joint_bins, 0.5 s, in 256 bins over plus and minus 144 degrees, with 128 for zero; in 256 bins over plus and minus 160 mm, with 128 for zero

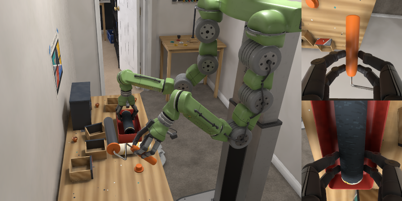R joints 25 -7 36 72 42 -125 26, 439 -372 63, -1 -3 -100, 99 -12 -1, 48, tips 18 -32 146, 18 33 146, -18 32 146, -18 -32 146. L joints -5 -6 12 126 142 115 52, 519 160 240, 62 -5 -79, 9 100 0, 21, tips 18 19 146, 18 -18 146, -18 -18 146, -18 19 146. Torso joints 784. Base. Camera 763 1011 938, -28 -83 -48, -95 31 1

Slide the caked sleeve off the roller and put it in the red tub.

128 128 127 128 127 129 127 68 128 115 133 128 148 136 128 148 136 128 108 136 128 128 128 128 128 128 128 13 128 128 128 128 128 128 128 128 128 128 128 128 128 128 128 128
